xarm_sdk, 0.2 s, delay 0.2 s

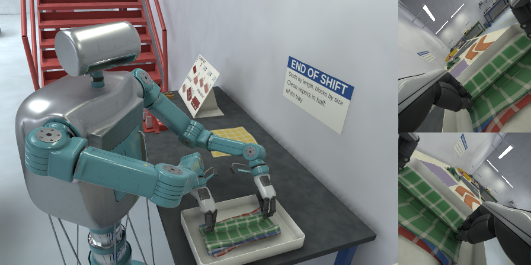R 418 -15 46, 14 -19 -97, 56 -80 24, 0, tips 15 40 125, 21 49 125, 4 49 125. L 590 106 46, 14 -19 -97, -56 79 -24, 0, tips 15 -40 125, 21 -52 126, 4 -47 125. Base. Camera 577 -755 834, -23 84 -49, 96 28 2
right.set_servo_cartesian([418.0, -14.7, 46.0, 166.1, -0.2, 35.0])
right.set_gripper_position(0)
right.move_thumb(14.6, 39.7, 125.2)
right.move_index(21.5, 49.5, 125.4)
right.move_middle(3.9, 48.9, 125.5)
left.set_servo_cartesian([589.8, 106.2, 45.8, -166.3, 0.2, -144.8])
left.set_gripper_position(0)
left.move_thumb(15.3, -39.6, 125.3)
left.move_index(20.7, -52.2, 126.2)
left.move_middle(4.3, -47.4, 125.1)
base.move(0.0, 0.0, 0.0)

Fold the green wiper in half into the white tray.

right.set_servo_cartesian([418.0, -15.0, 46.1, 166.1, -0.2, 35.0])
right.set_gripper_position(61)
right.move_thumb(15.4, 36.6, 124.1)
right.move_index(21.0, 60.2, 125.5)
right.move_middle(3.8, 57.4, 125.1)
left.set_servo_cartesian([590.0, 106.2, 45.9, -166.3, 0.2, -144.8])
left.set_gripper_position(58)
left.move_thumb(15.5, -36.6, 124.1)
left.move_index(20.9, -58.7, 125.6)
left.move_middle(4.3, -57.6, 125.3)
